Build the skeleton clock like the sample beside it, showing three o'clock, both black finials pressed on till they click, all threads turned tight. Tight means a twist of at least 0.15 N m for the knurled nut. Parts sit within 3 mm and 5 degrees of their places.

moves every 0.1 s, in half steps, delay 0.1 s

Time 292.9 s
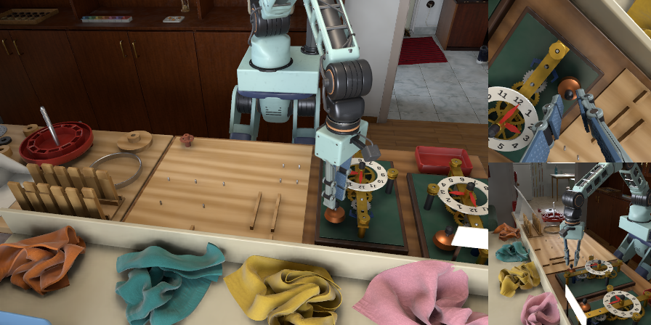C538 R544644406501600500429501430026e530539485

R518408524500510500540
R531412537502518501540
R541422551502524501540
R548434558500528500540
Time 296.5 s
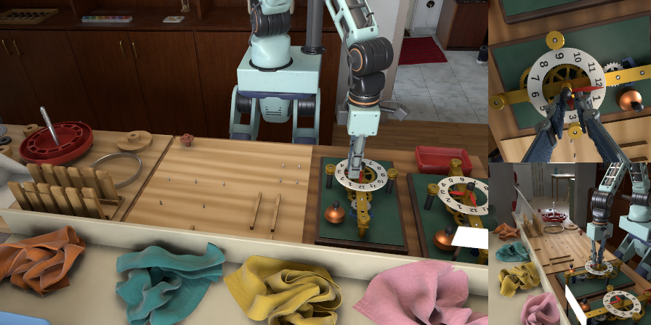C538 R560646431500600500487500401019e532526498

R500500500500500500492
hold
hold
hold
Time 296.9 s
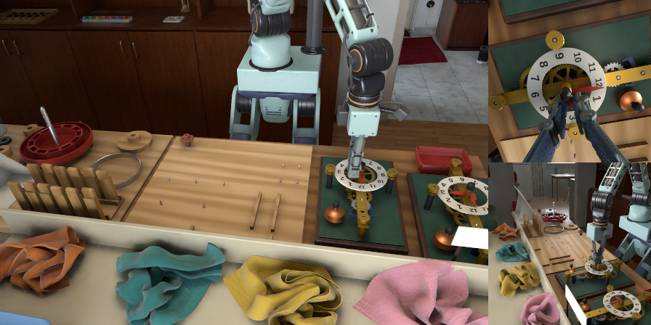C538 R560646431500600500487500401013e532526497

R500500500500502500500
R502500501500506500500
R501500503500510500500
R501500503500512500500
R500500500500510500500
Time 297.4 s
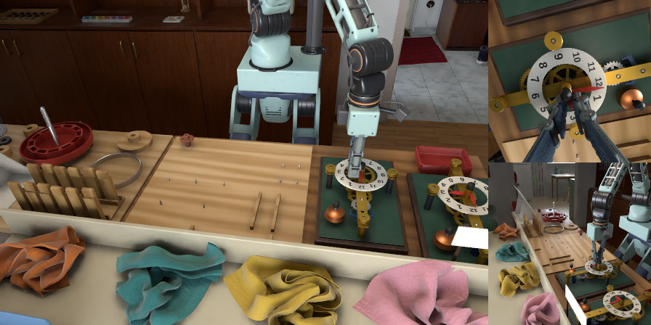C538 R560646431500600500483500401012e533526498

R500500500500506500500
hold
hold
R500500500500500500510
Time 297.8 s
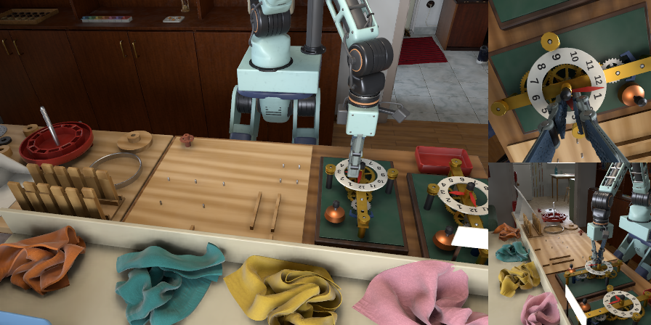C538 R560646431500600500478500402012e533526498

hold
hold
hold
R500488500
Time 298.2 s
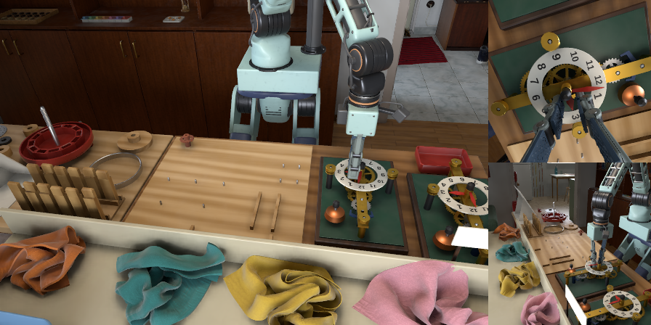C538 R560646431500600500478500402023e533526498

R500466500
R501450498500510500500
R501446496500526500500
R503456492500544500496
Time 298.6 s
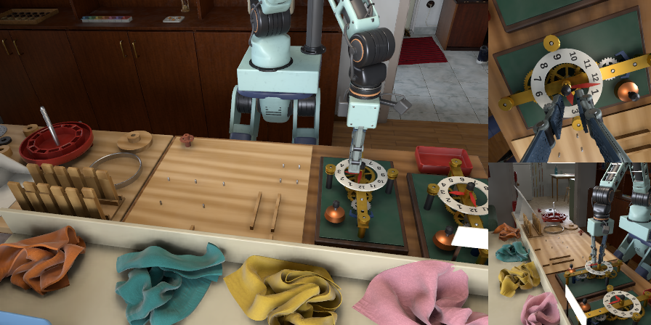C538 R560639431500600500475500403023e533524500

R502474489500558500500
R502490489502564501500
R502498487502564501500
R502498489500564500500
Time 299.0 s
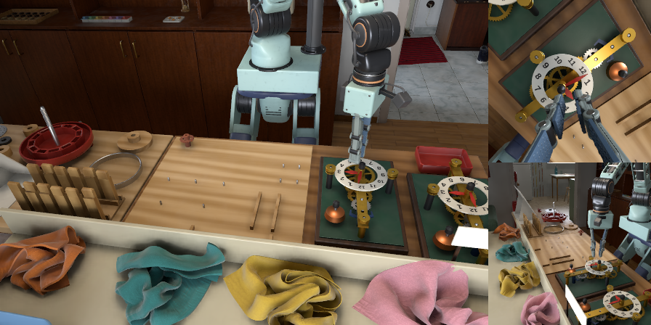C538 R560633429500600500439500421019e535523502

R502498489498566499500
R502500489500568500500
R503502488500566500500
R503502488500566500500
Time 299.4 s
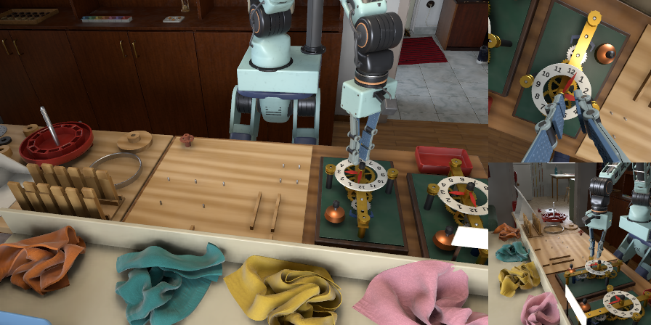C538 R561633426500600500408501460019e538524502

R502502489500566500500
R500506488500566500500e526514498
R503510488500566500500
R502516489500554500500
